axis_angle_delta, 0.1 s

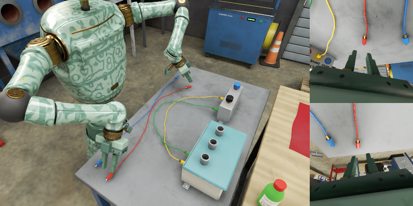R 438 -366 70, 10 -48 -87, 98 18 1, 27. L 444 304 71, 36 35 -86, -70 71 0, 27. Base. Camera 813 -607 747, -42 62 -67, 84 54 -2

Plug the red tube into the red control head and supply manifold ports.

right position: -0.1 -0.1 0.0; rotation: -0.19 0.22 -0.96 0.2
left position: 0.0 0.0 0.0
